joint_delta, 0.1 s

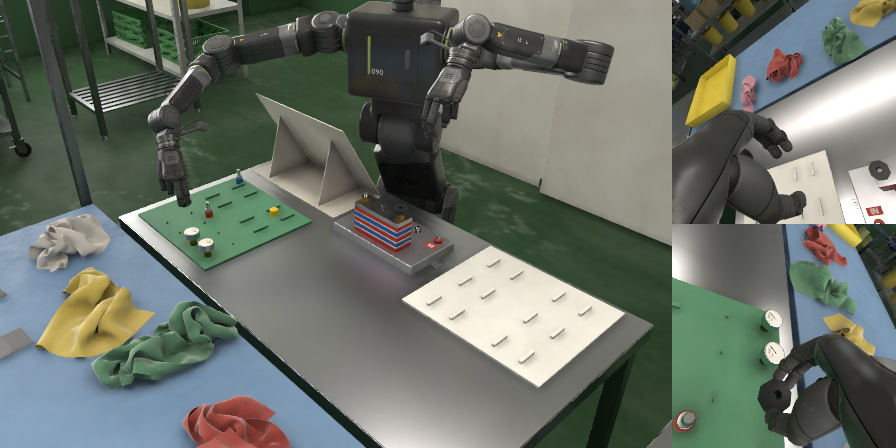R joints 68 64 -86 66 119 -46 -56, 514 -442 108, 0 -1 -100, 75 66 -1, 30, tips 15 24 124, 24 69 126, 7 68 125, -10 43 56, -22 41 51. L joints 102 69 -78 127 80 -81 50, 399 239 386, 0 0 -100, -98 18 0, 46, tips 15 -16 124, 24 -77 125, 6 -78 125, -10 -40 66, -22 -39 59. Torso joints 381. Base. Camera 1728 618 968, -77 -37 -52, -43 90 -2

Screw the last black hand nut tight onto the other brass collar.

R505499517561495440436485t502523494i498487497m500489496r500500500l500500500 L500500500500500500500499t500501500i500500500m500500500r500500500l500499500 B500500500
